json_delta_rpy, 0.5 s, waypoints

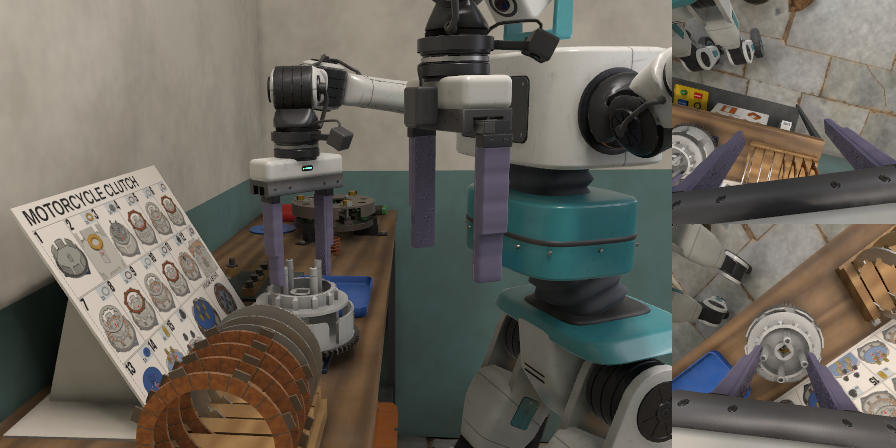R 467 37 947, 0 0 -100, 92 39 0, 71. L 383 350 1044, 0 0 -100, 0 100 0, 128. Base. Camera 657 900 1196, -27 -94 -20, -96 28 -2

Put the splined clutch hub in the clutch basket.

{"right": {"position": {"x": 0.6, "y": -1.1, "z": -11.4}, "rotation": {"roll": 0.1, "pitch": 0.0, "yaw": 0.3}, "grip": 0.47}, "left": {"position": {"x": -0.2, "y": -0.1, "z": 0.2}}, "base": {"forward": -0.2, "left": 0.1, "turn_left": 0.0}}
